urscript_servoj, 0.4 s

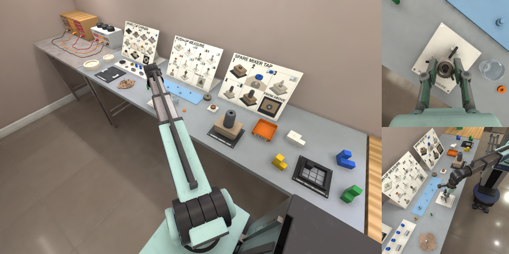R joints 34 93 140 123 -7 -73 -161, 696 -471 74, 22 -29 -93, -79 -61 1, 32. Torso joints 575. Camera 2 108 742, 39 -53 -75, -80 -60 0
servoj([0.5959, 1.6281, 0.140, 0.123, -0.1233, -1.2808, -2.8154])
rq_move(170)
set_torso([0.575])

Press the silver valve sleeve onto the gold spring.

rq_move(121)
